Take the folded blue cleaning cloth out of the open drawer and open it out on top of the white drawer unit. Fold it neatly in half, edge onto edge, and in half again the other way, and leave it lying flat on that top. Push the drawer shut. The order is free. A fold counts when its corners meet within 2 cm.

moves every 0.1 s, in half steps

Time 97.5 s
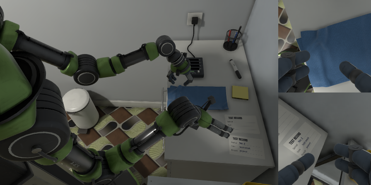C554 R561683334580558484527442423027t500477645i512521646m488521647e448675298 L530705411502600506591501459041t500530645i512471647m488471647e429656395

L501496520494454501500
L501496520494454501500t500502500i500498500m500498500
L501496520494454501500
L501496520492456502500
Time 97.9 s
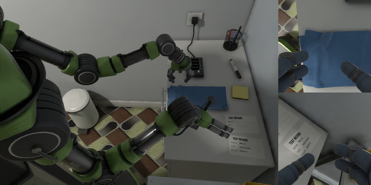C554 R561683334580558484527442423027t500477645i512521646m488521647e448675298 L531705414499600502599501483045t500531645i512470647m488470647e430656395

L500496516494462501500t500501500
L499496513496470501500
hold
hold
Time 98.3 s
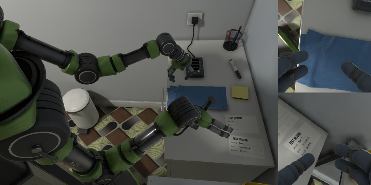C554 R561683334580558484527442423027t500477645i512521646m488521647e448675298 L531705416498600500600502499045t500532645i512469647m488469647e430655396

hold
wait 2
R498504500 L498502500
R498516500e502518500 L498516500e504514501
R496534499e500536500 L498534500e504532501
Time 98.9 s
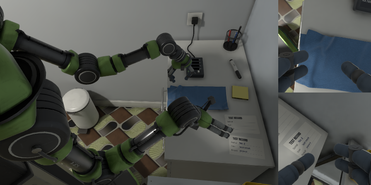C554 R561684334580558484527442423027t500477645i512521646m488521647e448675298 L531705416499600500600501499046t500532645i512469647m488469647e430655395

R496552499e500550500 L496554501e502548501
R498562500e498556499 L496564501e502552501
R498560500e500554500 L496560501e502552501
R498556500e500554500 L496556501e502552501
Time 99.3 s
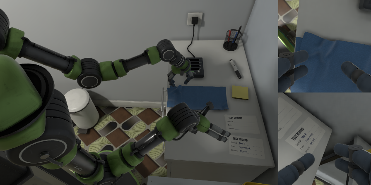C554 R561693334580558484527442423027t500477645i512521646m488521647e447684298 L531715416498600500600502499046t500532645i512469647m488469647e430663396

R496544499e504554501 L498544499e504552501
R496530499e507546503 L498528499e504542501
hold
R498502500
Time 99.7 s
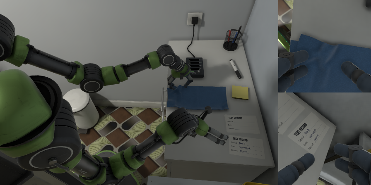C554 R560699334580558484527442423027t500477645i512521646m488521647e448691298 L531721416498600500600502499046t500532645i512469647m488469647e430671395

hold
L496500501
hold
hold
L497510505
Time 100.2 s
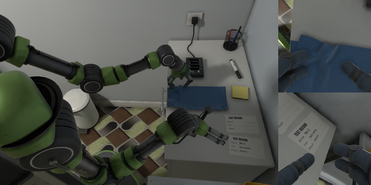C554 R560699334580558484527442423027t500477645i512521646m488521647e448691298 L531721416498600500600502499046t500532645i512469647m488469647e430671396

L497520507
L496526509
L496526509
L496518507
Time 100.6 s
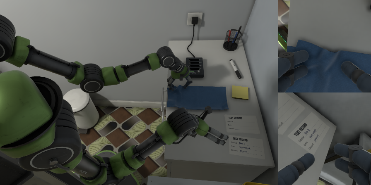C554 R561699334580558484527442423027t500477645i512521646m488521647e448691298 L531725417498600500600502499046t500532645i512469647m488469647e430671396

hold
hold
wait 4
L498500500
hold
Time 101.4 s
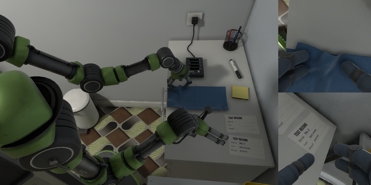C554 R561699334580558484527442423027t500477645i512521646m488521647e448691298 L531726418498600500600502499046t500532645i512469647m488469647e430671396

L498502500
hold
hold
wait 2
L498502499
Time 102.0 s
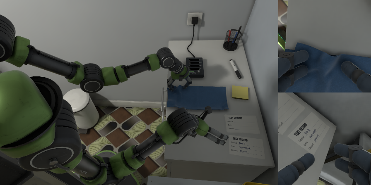C554 R561699334580558484527442423027t500477645i512521646m488521647e448691298 L531726418498600500600502499046t500532645i512469647m488469647e430671396

hold
L498504499
hold
L496502501
Lt500502500i500498500m500498500
Li500497500
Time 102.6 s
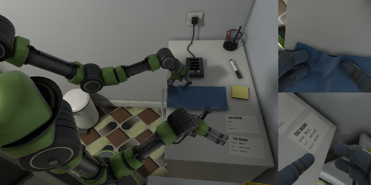C554 R560699334580558484527442423027t500477645i512521646m488521647e448691298 L531727418499600500600501499046t500532645i512469647m488469647e430671396

L494502499t500505500i500495500m500496500
L492500500i500495500m500497500
L491500498t500506500i500494500m500496500
L491500498t500505500i500494500m500496500
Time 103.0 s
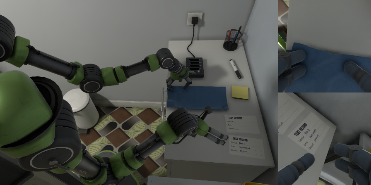C554 R561699334580558484527442423027t500477645i512521646m488521647e448691298 L530727418499600500600501499055t500537645i512465646m488466647e429672396

L491500498t500507500i500493500m500494500
hold
L492500500i500495500m500495500
Lt500503501
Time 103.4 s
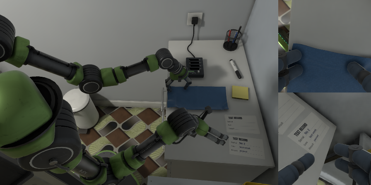C554 R560699334580558484527442423027t500477645i512521646m488521647e448691298 L529727417499600500600501499063t500541645i512460646m488462646e429672396

Lt500501500i500499500m500499500
Lt500495500i500504500m500504500
Lt500490499i500508500m500508500
Lt500488498i500510499m500510499
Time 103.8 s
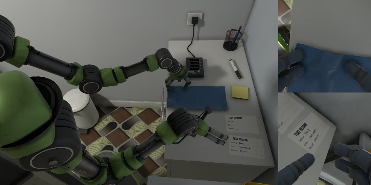C554 R560699334580558484527442423027t500477645i512521646m488521647e448691298 L529727417499600500600501499054t500535645i512464646m488465646e428673396

Lt500491499
Li500505500m500506500
hold
Lt500499501i500502501
Lt500500501
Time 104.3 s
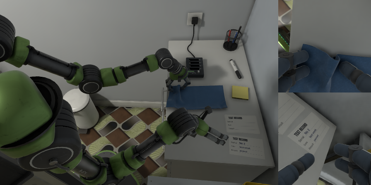C554 R560699334580558484527442423027t500477645i512521646m488521647e448691298 L529727417498600500600502499041t500529645i512470646m488472646e428673396

hold
Li500501500
L498498500t500501500i500500501m500499500
Lt500505500i500496500m500495500
Lt500510500i500492500m500490500
Lt500510500i500491500m500489500
Li500492500
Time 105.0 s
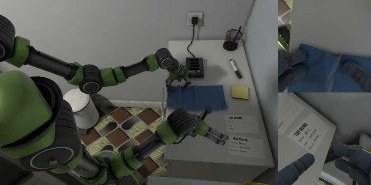C554 R561699334580558484527442423027t500477645i512521646m488521647e448691298 L529727418498600500600502499055t500537645i512465646m488465646e428673396

L496498499t500505500i500494500
Lt500502500i500495500
Li500498500
Lm500498500
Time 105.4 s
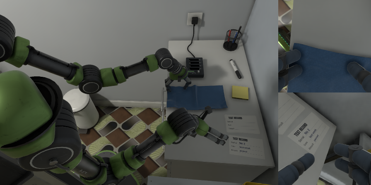C554 R561699334580558484527442423027t500477645i512521646m488521647e448691298 L529727417498600500600502499064t500541645i512459646m488461646e428673396

Li500501500
Lt500502500i500499500m500498500
hold
L496498499t500503500m500497500
hold
Li500499500
Lt500502501
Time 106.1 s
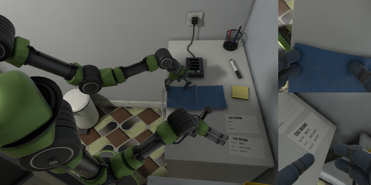C554 R560699334580558484527442423027t500477645i512521646m488521647e448691298 L529727417499600500600501499069t500544646i512458646m488458646e428673396

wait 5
Lt500499500
hold
hold
hold
L498482500i500501500m500501500
L500466500t500496499i500503500m500504500
L509452496t500492499i500506500m500507500
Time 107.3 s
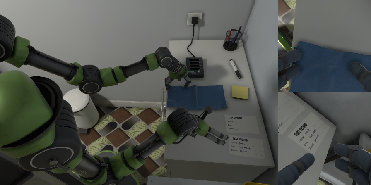C554 R561699334580558484527442423027t500477645i512521646m488521647e448691298 L529724417499600500600501499065t500542645i512459646m488459646e428673396

L519448492t500492499i500506500
L532458480500502500500t500498500i500503500m500503500
L543472473500504500500t500499500m500501500
L549486466t500495500i500504500m500504500
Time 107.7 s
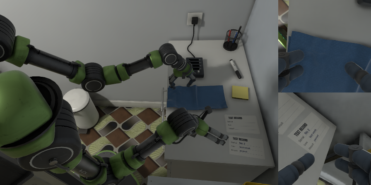C554 R560699334580558484527442423027t500477645i512521646m488521647e448691298 L534718414498600500600502498056t500537645i512464646m488464646e433670395

L553492465500504500500t500495500i500505500m500505500
L553494463500506500500i500505500
L553494463t500496500i500505500m500505500
L553494463500506500500t500496500i500505500m500504500
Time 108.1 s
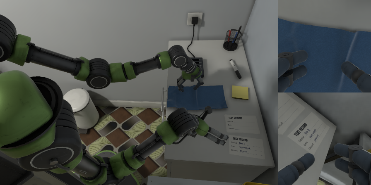C554 R561699334580558484527442423027t500477645i512521646m488521647e448691298 L544717409498600500600502496045t500531645i512469647m488469646e441662394

L553496463t500496500i500505500m500504500
L546496467500504500500t500496500i500505500m500504500
L537496473500504500500t500496500i500505500m500504500
L522496480t500496500i500504500m500504500
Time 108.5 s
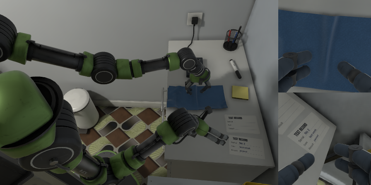C554 R561699334580558484527442423027t500477645i512521646m488521647e448691298 L551717403497600500600503493035t500526645i512475646m488474646e449653392

Lt500501500i500501500m500500501
Lt500497500i500503500m500503500
L498496500t500499500i500501500
Lt500497499i500502499
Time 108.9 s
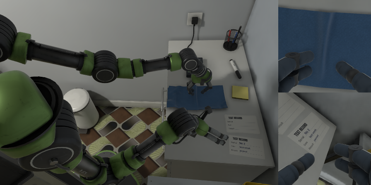C554 R560699334580558484527442423027t500477645i512521646m488521647e448691298 L552717402497600500600503493030t500524645i512477646m488476646e451650392

Lt500501500i500500501m500500501
L498504499t500498500i500502500m500502500
L497516497t500500501i500501500m500501500
L495530495t500496500i500504499m500504499
L495542495t500500501i500501500m500501500
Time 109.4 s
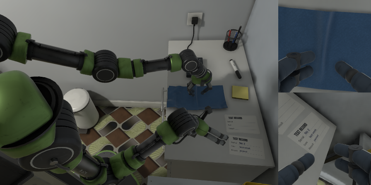C554 R561699334580558484527442423027t500477645i512521646m488521647e448691298 L553719402497600500600503493027t500523645i512479646m488478646e451650392

L495544495t500497499i500503499m500504499
L495538497t500501500i500498500m500500501
L496524499t500501500
L496512499i500498501
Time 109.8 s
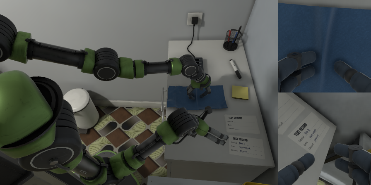C554 R561699334580558484527442423027t500477645i512521646m488521647e448691298 L552726402497600500600503493026t500522645i512479646m488479647e453647392

Lm500499500
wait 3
L494500501
L494502501
L494504501
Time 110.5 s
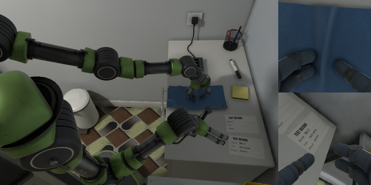C554 R561699334580558484527442423027t500477645i512521646m488521647e448691298 L552727402498600500600502493027t500522645i512478647m488478647e453646392

hold
L494504499
Lt500501501
hold
Lm500501500
hold
Lm500501499
Lt500502501
hold
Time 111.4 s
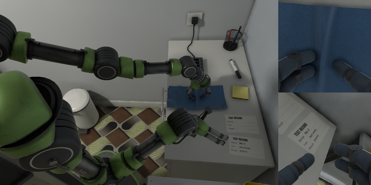C554 R560699334580558484527442423027t500477645i512521646m488521647e448691298 L553727401498600500600502493026t500522645i512478647m488479646e454646392

Lm500499500
Lt500496501i500505500m500504501
hold
Lt500495500i500505500
L492504500t500494500i500506500m500506500
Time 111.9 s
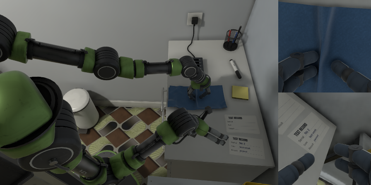C554 R561699334580558484527442423027t500477645i512521646m488521647e448691298 L553727401498600500600502493017t500517646i512483647m488483647e454646392

Lt500494500i500506500m500506500
Lt500495500i500506500m500506500
Lt500495500i500506500m500506500
Lt500495500i500506500m500506500
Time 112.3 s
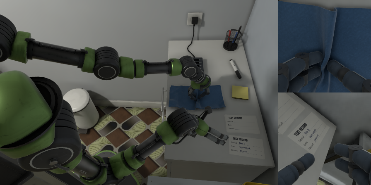C554 R560699334580558484527442423027t500477645i512521646m488521647e448691298 L553727402498600500600502493005t500511646i512489647m488489647e454646392

Lt500495500i500506499m500506499
Lt500495500i500507499m500507499
Lt500499499i500507499m500507499
Lm500507499
